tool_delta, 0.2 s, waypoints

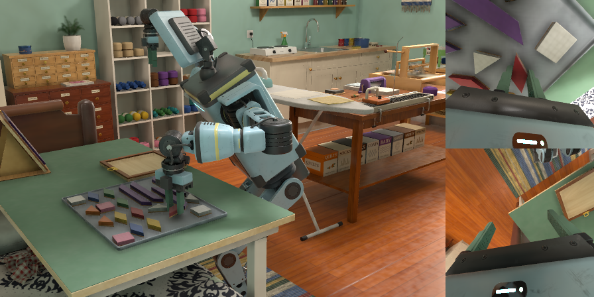R -328 259 2295, 0 100 0, 29 0 -96, 110. L -154 603 1400, 1 100 0, 81 -1 -58, 30. Base. Camera 1455, 0 28 96, 100 1 0

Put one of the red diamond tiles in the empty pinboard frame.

R500499500 L518476478500500512497 B500500500
